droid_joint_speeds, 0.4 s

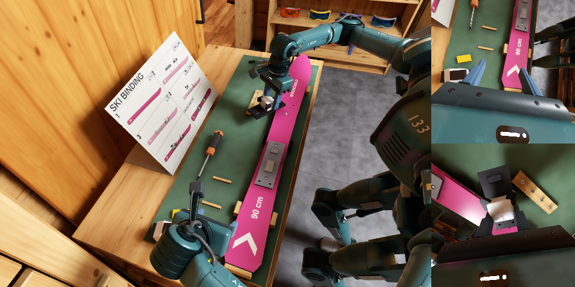R joints 77 47 -72 107 -96 95 8, 455 -187 87, 6 7 -100, 77 -64 0, 42. L joints 90 69 -81 86 -54 89 -73, 463 318 169, -3 -61 -79, -100 4 0, 72. Torso joints 358. Base. Camera 338 536 745, 28 -57 -77, -93 -36 -7

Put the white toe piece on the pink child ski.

[-0.02, 0.17, 0.04, 0.19, 0.13, 0.01, -0.67, 0.71, 0.00, 0.00, 0.00, 0.00, 0.00, 0.00, 0.00, 0.35, 0.000, 0.000, 0.000, 0.000]
